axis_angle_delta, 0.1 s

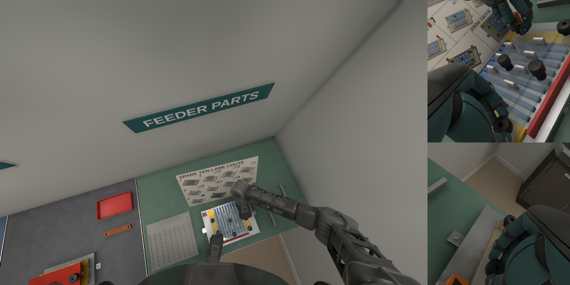R 166 -170 61, -1 0 -100, -96 -29 0, 17, tips 15 31 124, 24 63 125, 6 63 125, -10 40 64. L 16 -22 60, 1 0 -100, -98 22 -1, 17, tips 15 -31 124, 24 -63 125, 6 -62 124, -10 -40 61. Base. Head 0 69. Camera 216 0 992, 36 0 -93, 0 -100 0

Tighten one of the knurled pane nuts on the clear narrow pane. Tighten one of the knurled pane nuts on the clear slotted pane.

right position: 0.0 0.0 0.0; rotation: 0.00 0.00 -1.00 1.5; gripper: 0.1; thumb: 0.1 1.7 -0.6; index: -0.1 -0.8 -0.2; middle: -0.1 -0.8 -0.3; ring: 0.0 0.0 -0.3
left position: 0.1 0.0 0.1; rotation: 0.00 0.00 -1.00 2.0; gripper: 0.2; thumb: 0.2 -1.5 -0.4; index: -0.1 0.7 -0.2; middle: 0.0 0.5 -0.2; ring: 0.0 0.0 -0.2
base: 0.0 0.0 0.0
head: 0.1 -0.2
